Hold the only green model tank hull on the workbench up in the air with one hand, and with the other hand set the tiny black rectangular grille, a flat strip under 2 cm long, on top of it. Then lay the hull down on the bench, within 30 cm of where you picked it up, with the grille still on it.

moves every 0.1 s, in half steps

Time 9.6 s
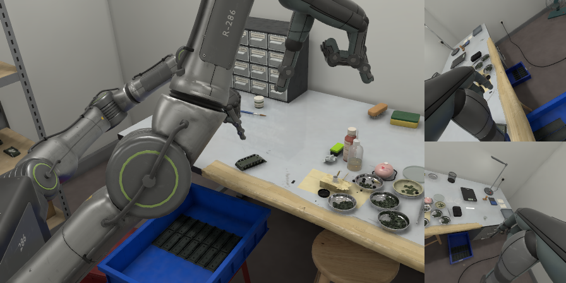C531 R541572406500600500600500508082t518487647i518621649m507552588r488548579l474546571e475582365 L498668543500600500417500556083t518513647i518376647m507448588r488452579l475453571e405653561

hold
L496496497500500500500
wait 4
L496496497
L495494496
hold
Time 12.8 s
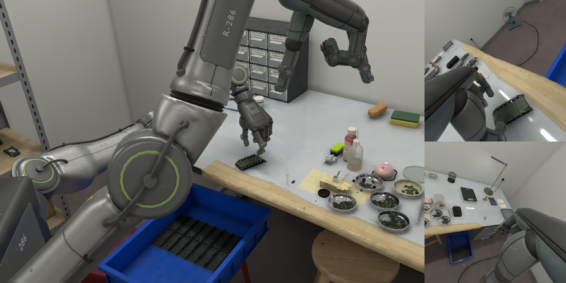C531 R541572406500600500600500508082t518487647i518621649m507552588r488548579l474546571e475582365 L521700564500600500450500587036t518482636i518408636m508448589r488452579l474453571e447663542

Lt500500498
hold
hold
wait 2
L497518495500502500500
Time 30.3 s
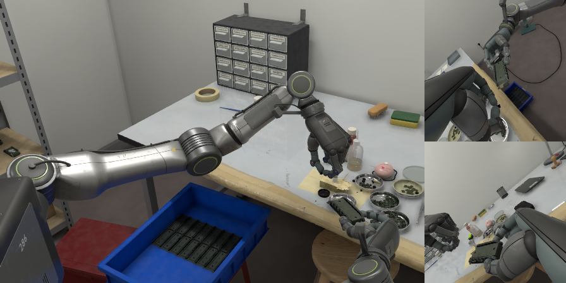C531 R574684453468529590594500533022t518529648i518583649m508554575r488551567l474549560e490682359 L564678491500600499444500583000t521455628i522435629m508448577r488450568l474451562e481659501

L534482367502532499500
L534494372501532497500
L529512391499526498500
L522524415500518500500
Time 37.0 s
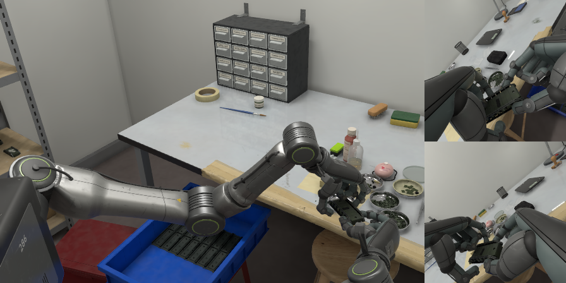C531 R574684453468529590594500533022t518529648i518582649m508554575r488551567l474549560e490682359 L570687464500600500406500467035t518481634i518408635m508448588r488452579l474453571e482687472

Lt501495494i501505494
Li501504496
Lt501497498i501504499
Li501505500
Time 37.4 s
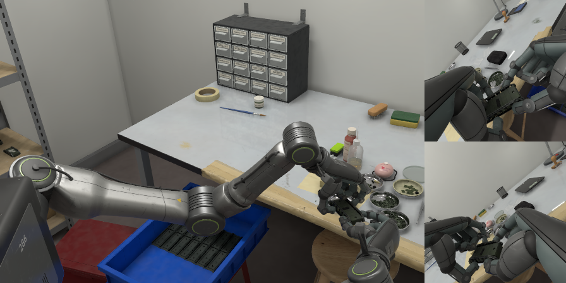C531 R574684453468529590594500533022t518529648i518582649m508554575r488551567l474549560e490682359 L570687464500600500406500467027t519476628i519413630m508448588r488452579l474453571e482687472

Li501505500
Lt500498500i500501500
L498496496t501495500
Lt500499500i500501499
Lt500497499i501506498m500500499r500500499l501500498
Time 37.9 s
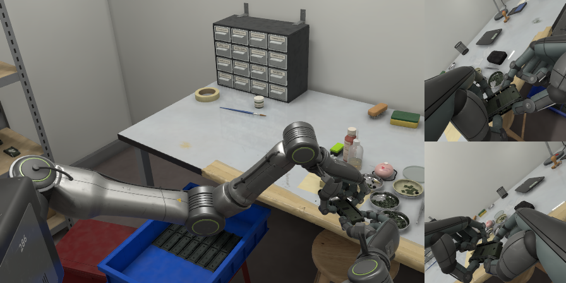C531 R574684453468529590594500533022t518529648i518582649m508554575r488551567l474549560e490682359 L570687464500600500406500467023t520473628i520415630m508448588r488452579l474453571e482687472

Lt500493498i501511496m500500496r500500496l501500497
Lt501490497i502512496
Lm500500496r500500496l501500497
Lt501489497i502511496m500500496r500500497l501499497
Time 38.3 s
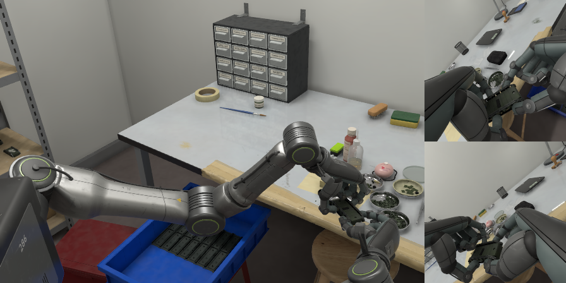C531 R574684453468529590594500533022t518528648i518582649m508554575r488551567l474549560e490682359 L570687464500600500406500467022t520472628i520418629m508448584r488452575l475453568e482687472

Lm500500496r500500497
Lm500500496r500499497l500500497
Lm500500496r500499497l500500497
hold
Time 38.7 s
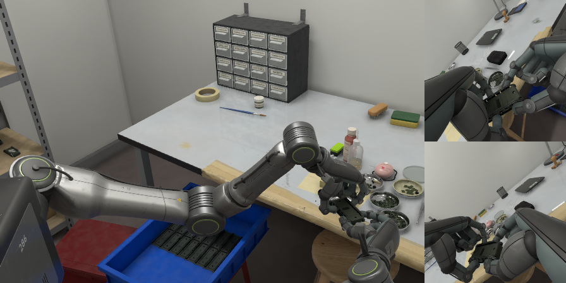C531 R574684453468529590594500533022t518528648i518582649m508554575r488551567l474549560e490682359 L570687464500600500406500467021t520472628i520418629m508448579r489452571l475453564e482687472

Rt501514497i501486497 Lm500499497r500499497l500499497
Rt500503499i500497499 L496496500
Rt500499500i500501500 L496496502
Lm500499499r499499498l500499499
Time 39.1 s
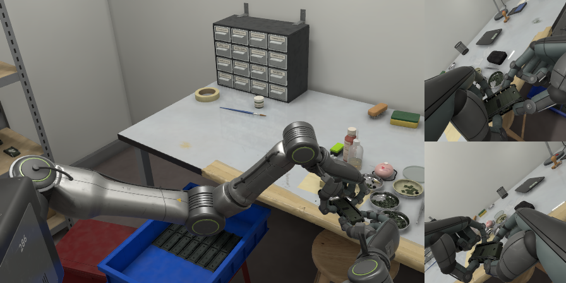C531 R574684453468529590594500533024t518527648i518583649m508554575r488551567l474549560e490682359 L570687464500600500406500467022t520472628i520418629m508447576r489451568l474452561e482687473

Rt501500500i500501500 L495498507
Rt501500500i500501500 L489498522
Rt500497500i500503500 L483498544502502499500
Rt499493500i500507500m500499505r500498503l500498504 L473498567502506499500
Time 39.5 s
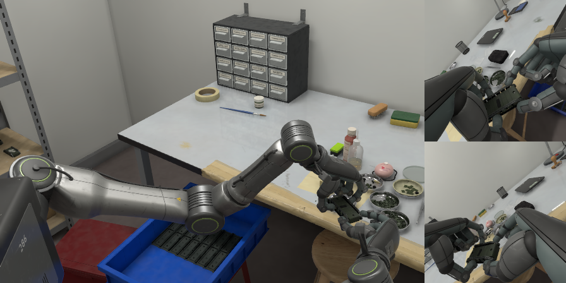C531 R574684453468528590594500533027t519525648i518585649m508554575r488551567l474549560e490682359 L569687468500600500406500467022t520472628i520418629m508446575r488450567l474451561e481688475

Rt499491500i500508500m500499507r500497505 L465498586500514500500
Rt500494500m500500507r500498508l501498507 L457498601500526500500
Rm500500507r500500505 L452498608500536500500
Rm500499506r500500503 L448502613500544500500
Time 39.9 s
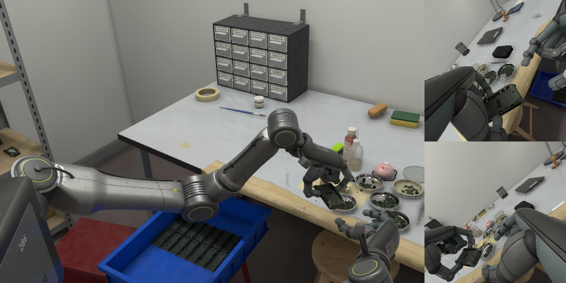C531 R574684453468529590594500533038t518518648i518593649m508553583r488549574l474547567e490682359 L563687483500600501402501479022t520472628i520418629m508446575r488450567l474451561e475690492

Rm500499505r500500502l500500502 L445504612500546500500
Rr500500502l500500502 L443504611498548501500
Rr500500502 L440506611498548501500
Rr500500502l501500502 L438506612498546501500
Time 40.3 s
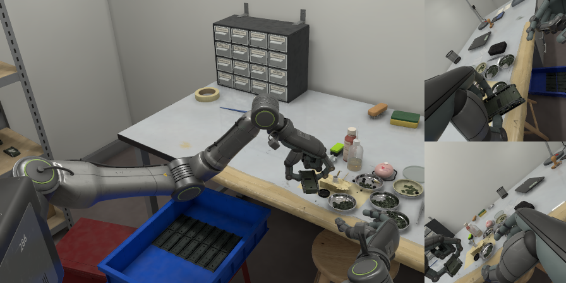C531 R574684453468529590594500533038t518517648i518593649m508552588r488549576l474547569e490682359 L555689500500600501400500502022t520472628i520418629m508446575r488450567l474451561e464688514

Rr500499502 L438506612498546501500
L440506611498546501500
L440506611498546501500
L440506611499546498500
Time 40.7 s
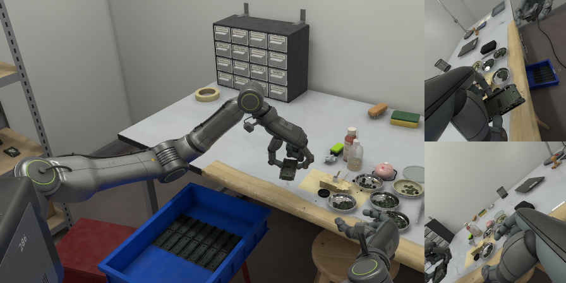C531 R574684453468529590594500533038t518517648i518593649m508552588r488548578l475547571e490682359 L544690520500600501405499532022t520472628i520418629m508446575r488450567l474451561e452683531

L440506611499546498500
L440504611500546500500
L439506609500546500500
L439510609500546500500
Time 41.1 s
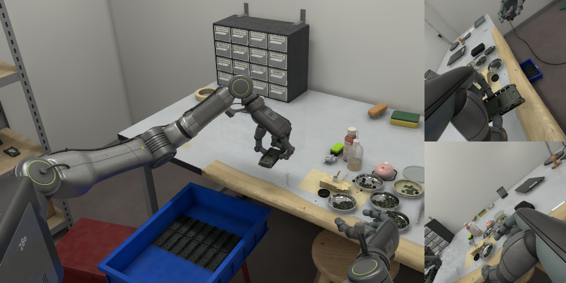C531 R574684453468529590594500533038t518517648i518593649m508552588r488548578l475547571e490682359 L534692539500600501417500556022t520472628i520418629m508446575r488450567l474451561e443676541

L440518606500546500500
L442530603500548500500
L448548592501546502500
L460568572501546502500
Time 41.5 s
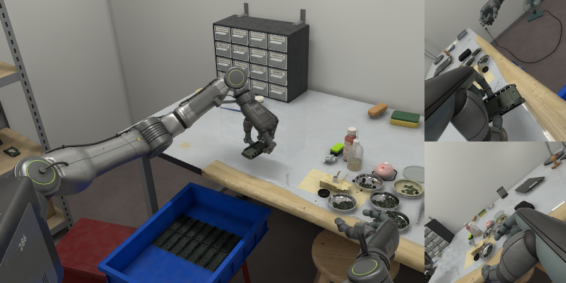C531 R574684453468529590594500533038t518517648i518593649m508552588r488548578l475547571e490682359 L526696555501600500433500574022t520472628i520418629m508446575r488450567l474451561e441669544

L471580550501540502500
L481578524501530502500
L490564508503518501500
L495544498
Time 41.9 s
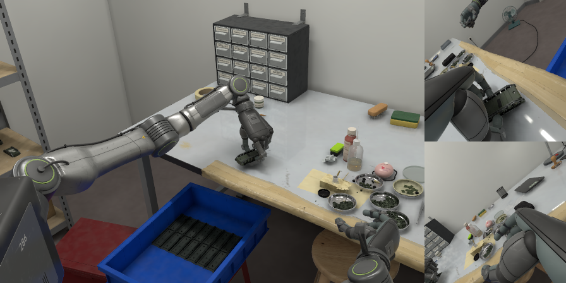C531 R574684453468529590594500533038t518517648i518593649m508552588r488548578l475547571e490682359 L522709564500600499450501587022t520472628i520418629m508446575r488450567l474451561e446667541

L495530496
hold
hold
L498498496
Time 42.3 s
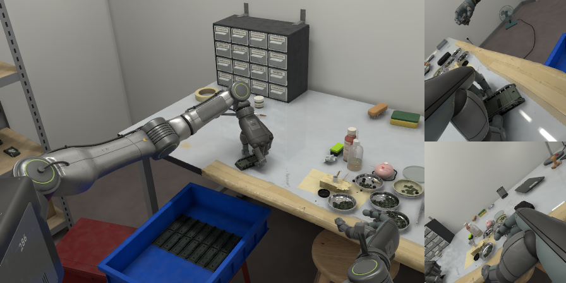C531 R574684453468529590594500533038t518517648i518593649m508552588r488548578l475547571e490682359 L521714564500600500452500588022t520472628i520418629m508446575r488450567l474451561e447669540

hold
hold
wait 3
L497498495t500489495i501511497r500499500l500499500
hold
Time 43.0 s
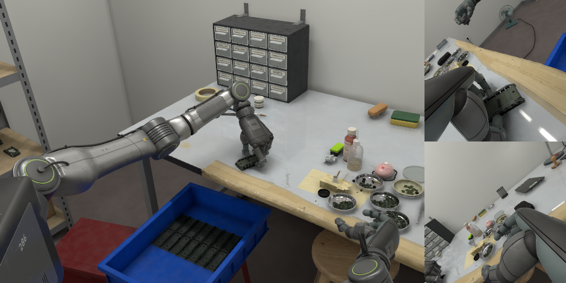C531 R574684453468529590594500533038t518517648i518593649m508552588r488548578l475547571e490682359 L522714564500600500452500588022t520472628i520418629m508446575r488450567l474451560e447669540

hold
L495498496
hold
L495498496
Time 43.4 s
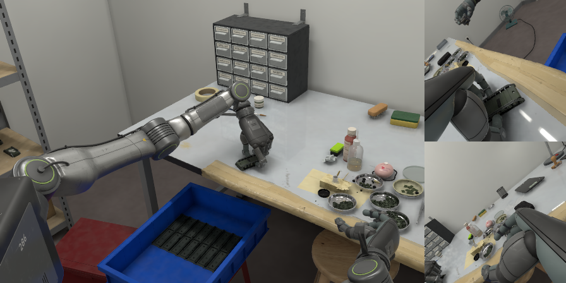C531 R574684453468529590594500533038t518517648i518593649m508552588r488548578l475547571e490682359 L522714564500600500452500588022t520472628i520417630m508446575r488449567l474450561e447669540

Lt501490496i502511497
L495496496t501495498i501505499
L496494497t500501500i500501500
Li500499500
L496494497
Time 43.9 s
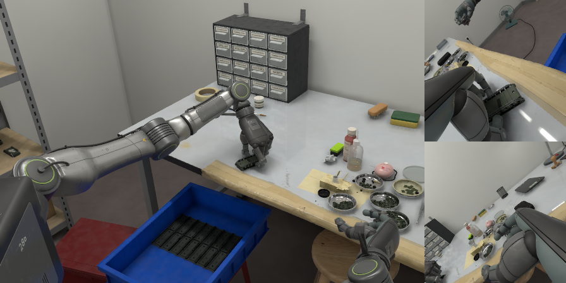C531 R574684453468529590594500533038t518517648i518593649m508552588r488548578l475547571e490682359 L522714564500600500452500588024t520473628i520416630m508446575r488449567l474450561e446669540

Lt500501500i500499500
L497492495t499502500i499499500
L497486495t498506502i499495501m500500501r500501501l500501501
L497474495t498506503i499494501m500501506r500501502l501502503
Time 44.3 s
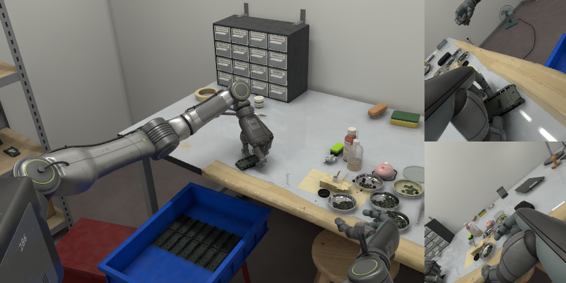C531 R574684453468529590594500533038t518517648i518593649m508552588r488548578l475547571e490682359 L522713564500600500452500588026t519474628i520415630m508446575r488449567l474450561e446669540

L496456497t499503501i499496501m500501507r500502507l501503507
L496438497t501500500i500499500m500500507r500500506l501501504
L496418497m500500506r500501504l501503504
L497402495m500501506r500500502l501501503
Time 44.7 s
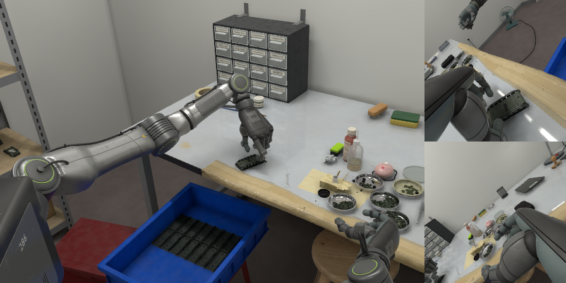C531 R574684453468529590594500533038t518517648i518593649m508552588r488548578l475547571e490682359 L522705564500600500452500588032t519478630i519410631m508447584r488451574l474453566e447665541

L495400496r500500502l501501504
L495412496r500500502
L495438496r500500502
Lr500500502
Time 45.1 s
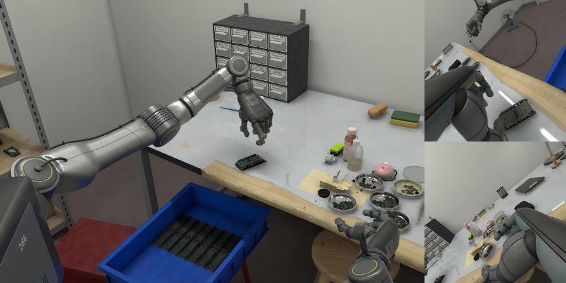C531 R574684453468529590594500533038t518517648i518593649m508552588r488548578l475547571e490682359 L522690564500600500452500588031t519478630i519410631m508448588r488451576l475454570e448657541

Lr500500502
L496494497r500501502
hold
hold
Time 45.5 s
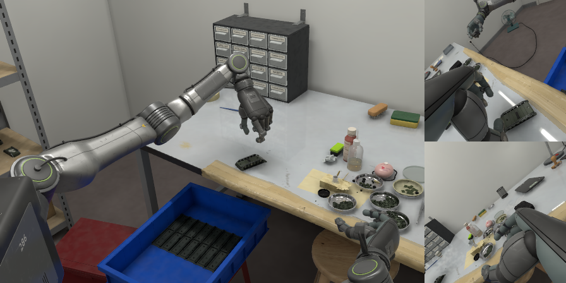C531 R574684453468529590594500533038t518517648i518593649m508552588r488548578l475547571e490682359 L522689564500600500452500588031t519478630i519410631m508448588r488452578l475454570e449656541

hold
hold
hold
hold
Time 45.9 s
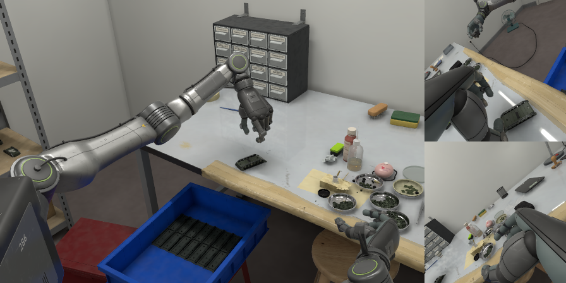C531 R574684453468529590594500533038t518517648i518593649m508552588r488548578l475547571e490682359 L522689564500600500452500588031t519478630i519410631m508448588r488452579l475454570e449656541

hold
hold
hold
hold
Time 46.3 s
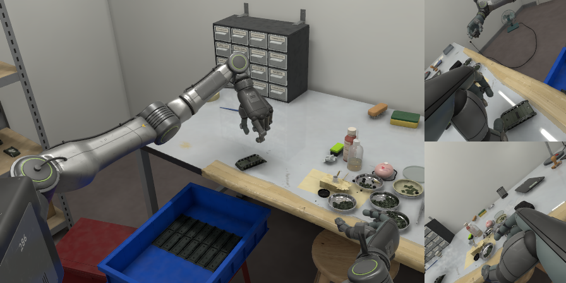C531 R574684453468529590594500533038t518517648i518593649m508552588r488548578l475547571e490682359 L522689564500600500452500588031t519478630i519410631m508448588r488452579l475454570e449656541

done
